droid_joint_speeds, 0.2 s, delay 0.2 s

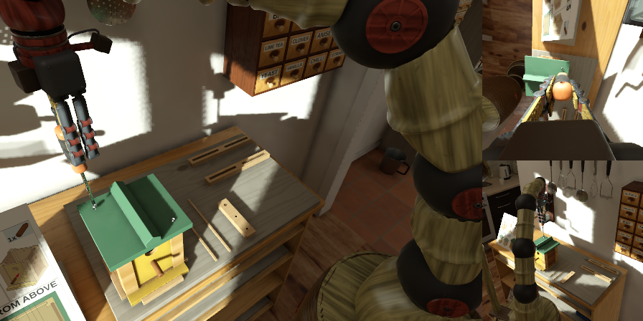R joints -24 20 14 65 0 81 -64, 629 263 363, 0 0 -100, 100 -5 0, 30. Torso joints 177. Base. Camera 169 435 739, 41 -62 -67, -78 -62 10

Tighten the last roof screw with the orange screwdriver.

[0.01, -0.02, 0.01, 0.01, 0.02, -0.02, -1.84, 1.00, 0.000, 0.000, 0.000, 0.00]
